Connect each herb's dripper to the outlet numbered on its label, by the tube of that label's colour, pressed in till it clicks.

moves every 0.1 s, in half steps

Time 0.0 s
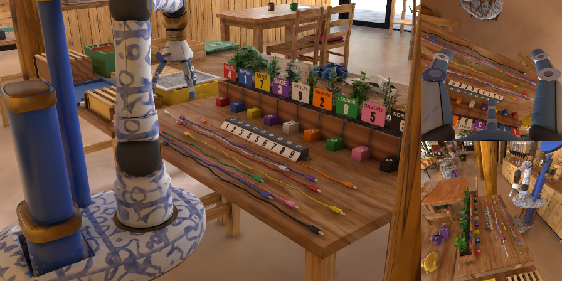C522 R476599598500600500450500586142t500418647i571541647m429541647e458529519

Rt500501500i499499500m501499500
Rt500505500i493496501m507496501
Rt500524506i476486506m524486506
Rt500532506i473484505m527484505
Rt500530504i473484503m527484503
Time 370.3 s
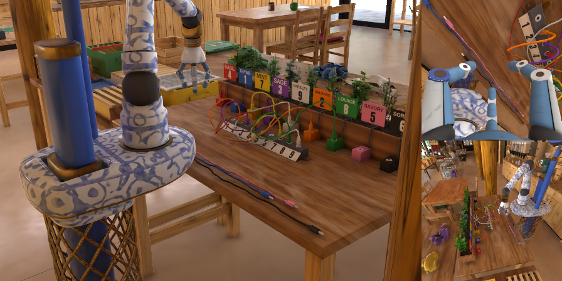C522 R480619674499600501588501452065t500460646i535521647m465521646e452513611

R370510552501536504500
R374522551503536503500e453512528
R382540547501536502500
R399568540501532502500
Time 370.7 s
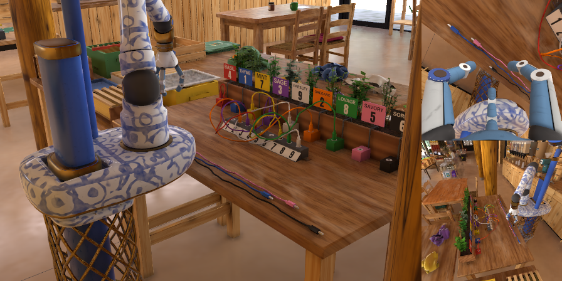C522 R454625685499600501572502431065t500460646i535521647m465521646e442516616

R426598530503526503500
R449614520503520503500
R466612513501516502500
R477594510501514502500
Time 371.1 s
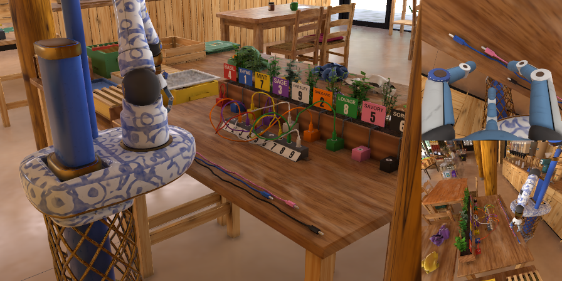C522 R443648689498600502562502421065t500460646i535521647m465521646e434526630

R484572506503510500500
R493546504503506500500
R498520501
hold
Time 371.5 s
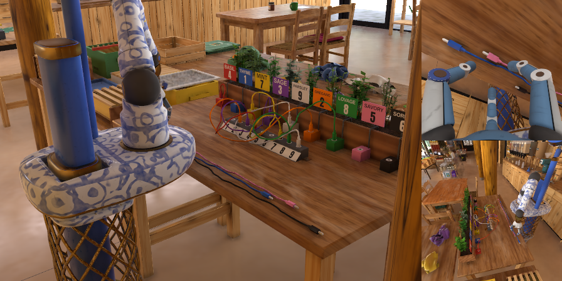C522 R441656690498600503559503419065t500460646i535521647m465521646e432531637

hold
hold
Rt500510501i487492501m512493502
hold
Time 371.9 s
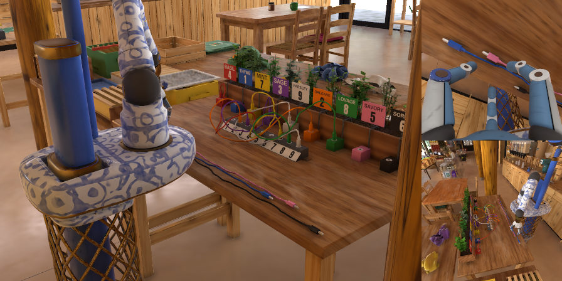C522 R442656690498600503559503419055t500464647i530518648m469518647e433531637

Rt500508500i486492500m512493501
Ri489494499m512493499
hold
Ri496497499
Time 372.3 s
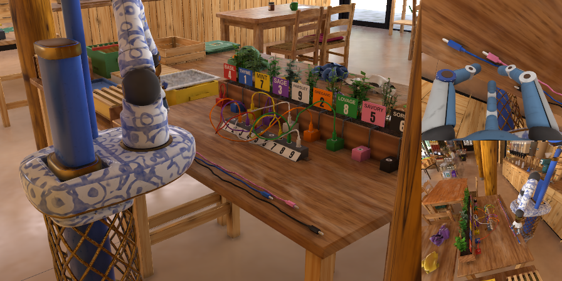C522 R442656690498600503559503419032t500469647i517511647m482511647e433531637

hold
hold
hold
R504504499510500496500
R509508498522500492500
